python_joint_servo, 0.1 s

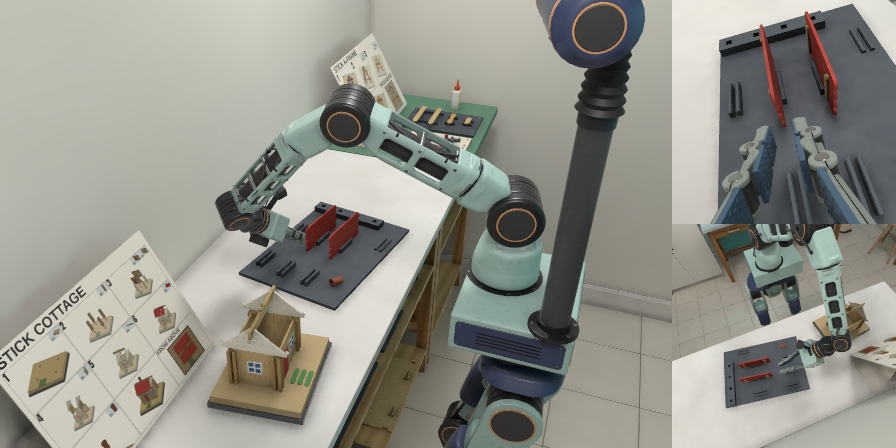R joints -14 56 -8 85 -45 66 -44, 554 -130 99, -12 -75 -64, -99 16 0, 20. Torso joints 429. Base. Camera -66 1172 1023, 31 -79 -53, -93 -36 0
arm.servo_j([-0.240, 0.975, -0.141, 1.487, -0.785, 1.150, -0.761])
arm.gripper.move(0.020)
torso.move(0.429)
base.move(0.000, 0.000, 0.000)

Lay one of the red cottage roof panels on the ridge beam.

arm.servo_j([-0.212, 1.006, -0.157, 1.486, -0.800, 1.105, -0.749])
